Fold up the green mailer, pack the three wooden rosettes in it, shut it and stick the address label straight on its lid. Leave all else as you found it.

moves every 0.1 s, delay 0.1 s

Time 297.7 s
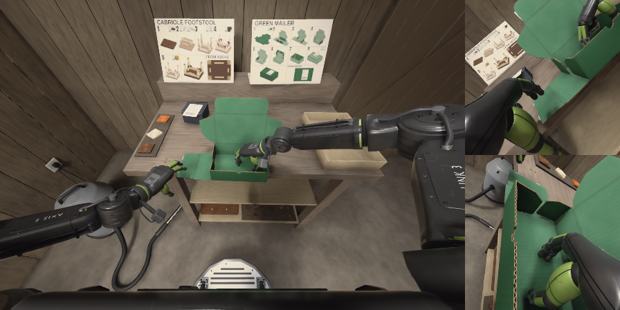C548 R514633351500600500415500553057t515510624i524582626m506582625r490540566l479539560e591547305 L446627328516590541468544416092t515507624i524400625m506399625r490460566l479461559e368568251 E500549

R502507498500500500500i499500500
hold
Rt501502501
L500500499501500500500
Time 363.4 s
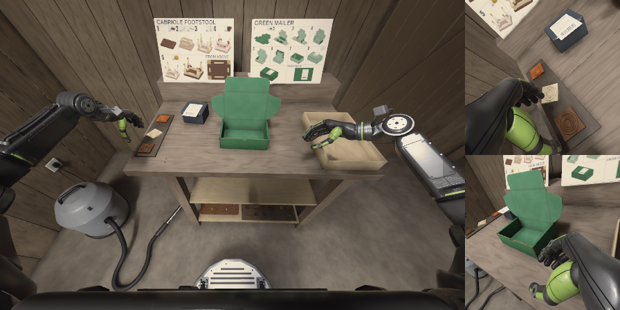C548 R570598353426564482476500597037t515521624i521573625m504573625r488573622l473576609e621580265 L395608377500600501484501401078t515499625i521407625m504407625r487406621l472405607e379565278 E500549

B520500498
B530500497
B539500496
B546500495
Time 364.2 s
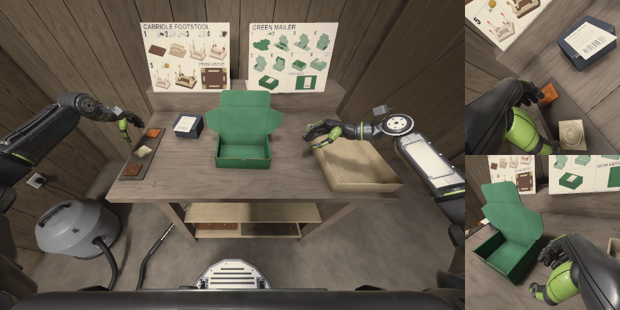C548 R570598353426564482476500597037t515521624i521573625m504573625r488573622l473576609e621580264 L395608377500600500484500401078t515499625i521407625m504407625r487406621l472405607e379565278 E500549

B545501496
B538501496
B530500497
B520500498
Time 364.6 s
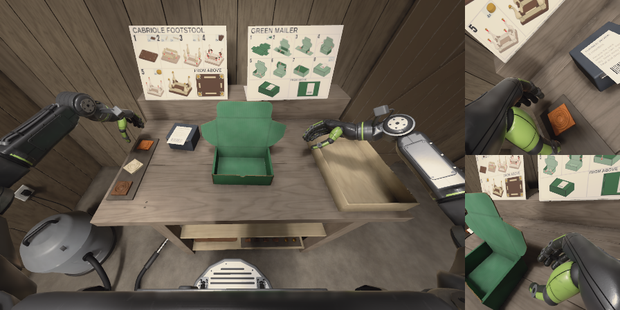C549 R570598352426564482476500597037t515521624i521573625m504573625r488573622l473576609e622580262 L395609376500600500484500401078t515499625i521407625m504407625r487406621l472405607e379564276 E500549

B510500499
hold
hold
hold
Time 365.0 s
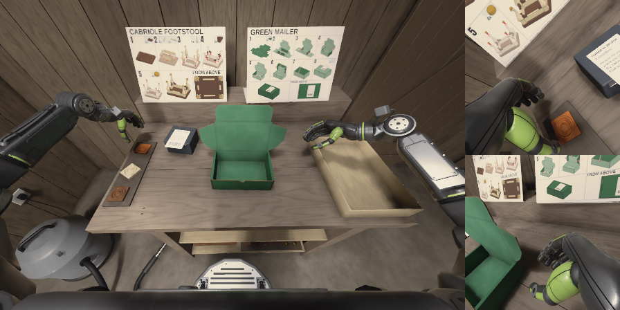C548 R570598352426564482476500597037t515521624i521573625m504573625r488573622l473576609e621580264 L395608376500600501484501401078t515499625i521407625m504407625r487406621l472405607e378564277 E500549

hold
hold
hold
hold
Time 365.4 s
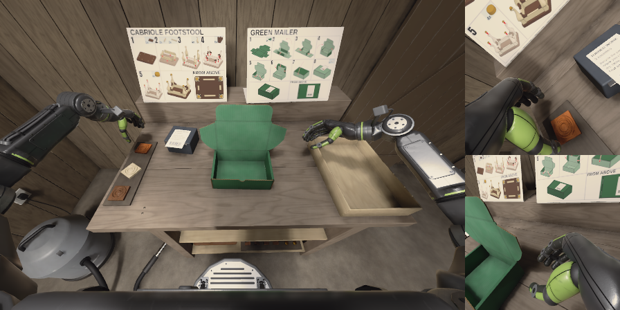C548 R570598353426564482476500597037t515521624i521573625m504573625r488573622l473576609e621580264 L395608377500600500484500401078t515499625i521407625m504407625r487406621l472405607e379565278 E500549

hold
hold
L500514498
L501529498500499500500
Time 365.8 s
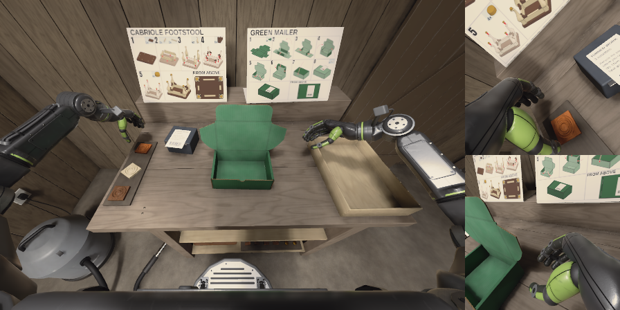C548 R570598353426564482476500597037t515521624i521573625m504573625r488573622l473576609e621580265 L395610377500600501484501401078t515499625i521407625m504407625r487406621l472405607e379565278 E500549

L501535497
L501533497500499500500
L501529497500499500500
L501525497500499500500
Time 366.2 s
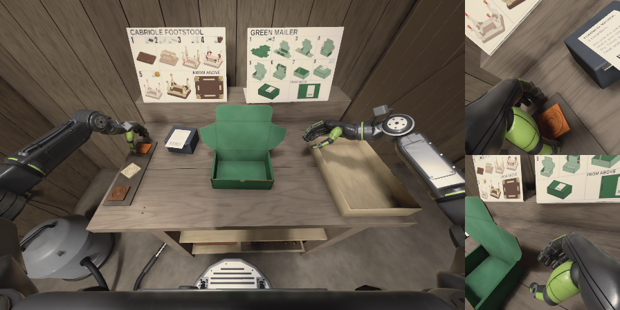C548 R570598353426564482476500597037t515521624i521573625m504573625r488573622l473576609e621580264 L395625376500600500486500401078t515499625i521407625m504407625r487406621l472405607e380571277 E500549

L500520498
L499516499
L500508499
hold
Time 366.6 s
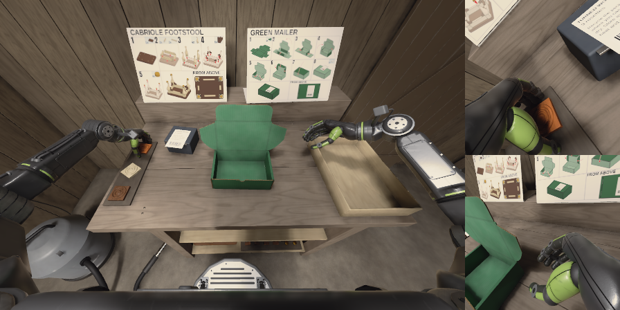C548 R570598353426564482476500597037t515521624i521573625m504573625r488573622l473576609e621580265 L395631376500600501486501401078t515500624i521407625m504408625r487406621l472405607e380573278 E500549

Lm500499500
hold
Lt500494500i500506500m500506500r500506500l501505502
L500503498t500488500i500512500m500512500r500512500l501511502
L500502498i500511500r500512500l500511502
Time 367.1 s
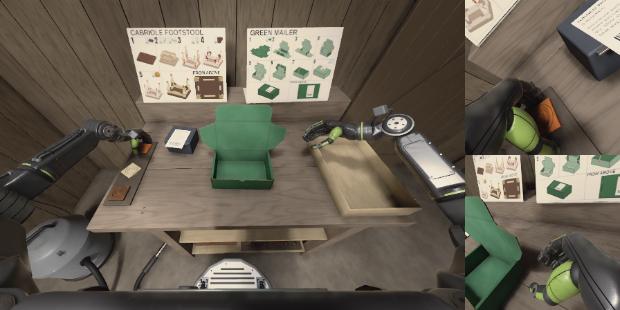C548 R570598353426564482476500597037t515521624i521573625m504573625r488573622l473576609e621580265 L395631376500600500486500401071t514498624i521413626m504411625r487412621l473411609e381573278 E500549

L499500498t501487500i500511500m500512500r500512500l500512500
L499500499t501488500i500505500m500505500r500505500l500504500
Lt500495500i500505500m500505500r500505500l500504500
Lt500492500m501502500r500501500l500503500
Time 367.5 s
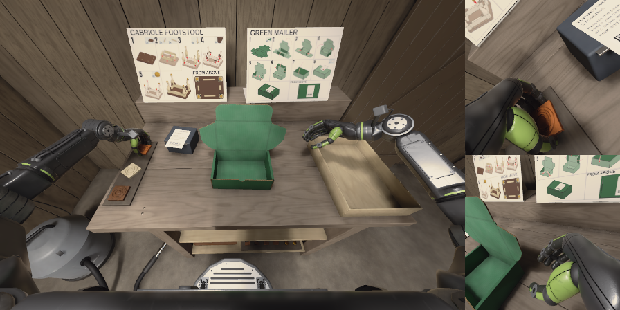C548 R570598353426564482476500597037t515521624i521573625m504573625r488573622l473576609e621580265 L395631376500600500486500401055t515491624i521421626m504421625r487422622l473421609e381573278 E500549

L500500498t501474496i499513498m501506499r500503500
Lt503458489i499521495m501510497r500505499
Lt503454486i499523494m500512496r501506499
L500498499t503454485i500526494m500515496r501507499l500502500
L500490499l500503500
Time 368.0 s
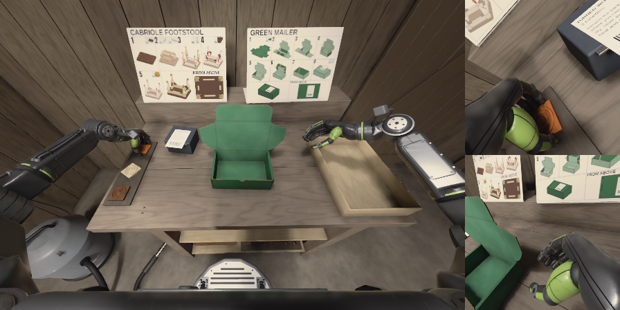C548 R570598353426564482476500597037t515521624i521573625m504573625r488573622l473576609e621580265 L395631376500600500486500401052t516487624i521421625m504421625r487422621l473424609e380573277 E500549

L500480499t503455486
L500471499t502459487i499525494
L500468499t502463490i499522496m500514497r500504500
L500478498t501467492i499520496m500513497r500503500
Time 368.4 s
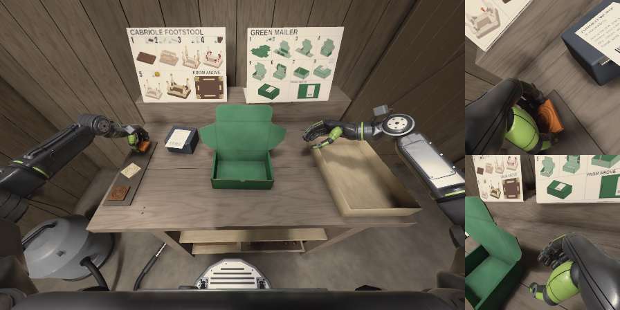C548 R570598353426564482476500597037t515521624i521573625m504573625r488573622l473576609e621580264 L395622376500600500486500401052t516487624i521421625m504420625r488425621l473426609e379570277 E500549

Lt501470493i499518497m501512497
L500499499t500472494
Lt500473495i500517497m501511498
L503497498t500472495i500518497e500497502
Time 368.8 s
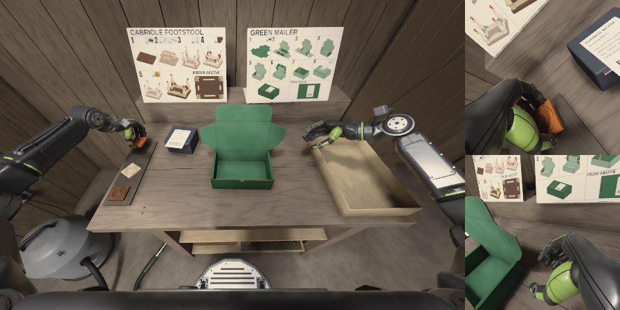C548 R570598353426564482476500597037t515521624i521573625m504573625r488573622l473576609e621580264 L395619376500600500486500401052t516488624i521421625m504420626r488425621l473426609e379569277 E500549

L516485491500499500500t500470494i500519497m500512497e496492497
L530474484500498500500t501467493e494490495
L538473479500498500500t502464491i499520496
L541478478500498500500t502462491i499521496m500513497r500503500
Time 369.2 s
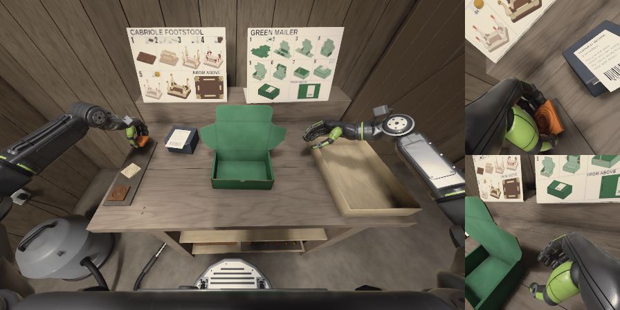C548 R570598353426564482476500597037t515521624i521573625m504573625r488573622l473576609e621580264 L404612371500600500488500401052t515488624i521421625m504421626r488425621l473426609e376565274 E500549

L543487478500498500500
L545496477500498500500
L547500476500498500500t502463491r500504499
L547499476499498499500
